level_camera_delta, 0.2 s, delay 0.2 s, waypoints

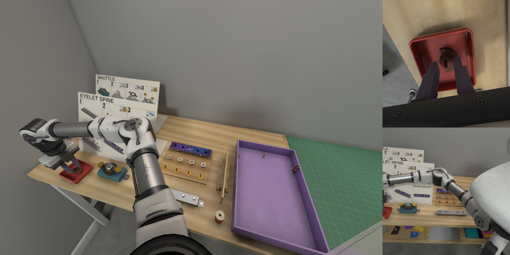R -520 548 362, 0 100 1, 34 -1 94, 24. Base. Camera 584, 0 65 76, 100 0 0

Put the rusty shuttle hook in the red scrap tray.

R520430480500501499540 B500500500
